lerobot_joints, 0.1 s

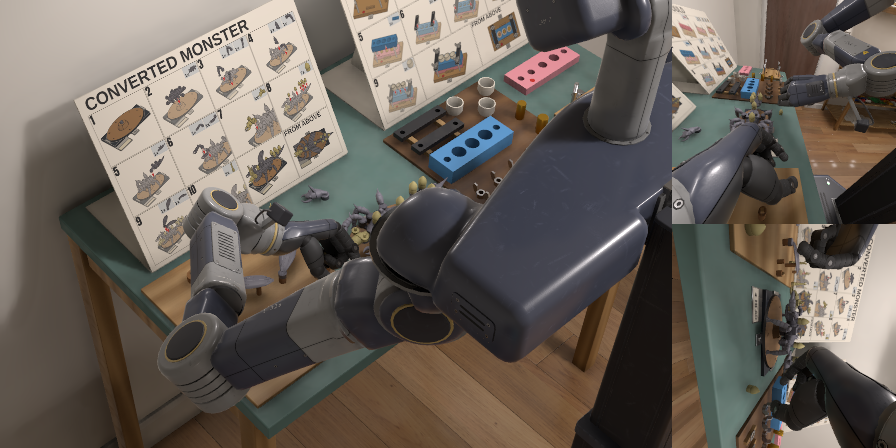R joints 41 44 -137 114 -23 -112 53, 343 -166 67, 31 -72 -63, 92 39 0, 13, tips 15 27 124, 15 66 125, 6 43 74, -10 40 66, -22 39 59. L joints 39 55 -92 68 115 -79 -40, 367 53 79, -69 -17 -70, -23 97 0, 13, tips 15 -27 125, 15 -67 126, 7 -44 74, -10 -40 66, -21 -39 60. Torso joints 649. Base. Camera -402 787 1345, 50 -46 -73, -66 -75 1
{"right_j1.pos": 40.7, "right_j2.pos": 44.5, "right_j3.pos": -136.9, "right_j4.pos": 114.1, "right_j5.pos": -22.7, "right_j6.pos": -111.9, "right_j7.pos": 52.6, "right_grip.pos": 14, "right_thumb_x.pos": 15.3, "right_thumb_y.pos": 26.7, "right_thumb_z.pos": 124.0, "right_index_x.pos": 15.3, "right_index_y.pos": 66.5, "right_index_z.pos": 125.2, "right_middle_x.pos": 6.3, "right_middle_y.pos": 43.4, "right_middle_z.pos": 74.3, "right_ring_x.pos": -9.6, "right_ring_y.pos": 40.2, "right_ring_z.pos": 66.0, "right_little_x.pos": -21.5, "right_little_y.pos": 38.7, "right_little_z.pos": 59.5, "left_j1.pos": 38.7, "left_j2.pos": 54.9, "left_j3.pos": -92.2, "left_j4.pos": 68.2, "left_j5.pos": 114.8, "left_j6.pos": -78.6, "left_j7.pos": -40.3, "left_grip.pos": 14, "left_thumb_x.pos": 15.1, "left_thumb_y.pos": -26.7, "left_thumb_z.pos": 124.7, "left_index_x.pos": 15.0, "left_index_y.pos": -66.7, "left_index_z.pos": 125.6, "left_middle_x.pos": 6.6, "left_middle_y.pos": -43.6, "left_middle_z.pos": 73.8, "left_ring_x.pos": -9.7, "left_ring_y.pos": -40.1, "left_ring_z.pos": 66.1, "left_little_x.pos": -21.0, "left_little_y.pos": -39.1, "left_little_z.pos": 59.7, "t1.pos": 648.6, "forward.pos": 0.0, "left.pos": 0.0, "turn_left.pos": 0.0}

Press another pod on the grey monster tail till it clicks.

{"right_j1.pos": 40.7, "right_j2.pos": 44.5, "right_j3.pos": -137.0, "right_j4.pos": 114.0, "right_j5.pos": -22.8, "right_j6.pos": -111.9, "right_j7.pos": 52.7, "right_grip.pos": 14, "right_thumb_x.pos": 15.3, "right_thumb_y.pos": 26.6, "right_thumb_z.pos": 123.9, "right_index_x.pos": 14.7, "right_index_y.pos": 66.4, "right_index_z.pos": 125.3, "right_middle_x.pos": 6.2, "right_middle_y.pos": 43.3, "right_middle_z.pos": 74.4, "right_ring_x.pos": -9.7, "right_ring_y.pos": 40.3, "right_ring_z.pos": 65.5, "right_little_x.pos": -21.4, "right_little_y.pos": 38.7, "right_little_z.pos": 59.4, "left_j1.pos": 38.7, "left_j2.pos": 54.9, "left_j3.pos": -92.2, "left_j4.pos": 68.2, "left_j5.pos": 114.8, "left_j6.pos": -78.6, "left_j7.pos": -40.3, "left_grip.pos": 14, "left_thumb_x.pos": 15.2, "left_thumb_y.pos": -26.6, "left_thumb_z.pos": 124.8, "left_index_x.pos": 14.8, "left_index_y.pos": -66.9, "left_index_z.pos": 125.6, "left_middle_x.pos": 6.6, "left_middle_y.pos": -43.6, "left_middle_z.pos": 73.9, "left_ring_x.pos": -9.8, "left_ring_y.pos": -40.1, "left_ring_z.pos": 66.1, "left_little_x.pos": -21.6, "left_little_y.pos": -39.1, "left_little_z.pos": 59.0, "t1.pos": 648.6, "forward.pos": 0.0, "left.pos": 0.0, "turn_left.pos": 0.0}
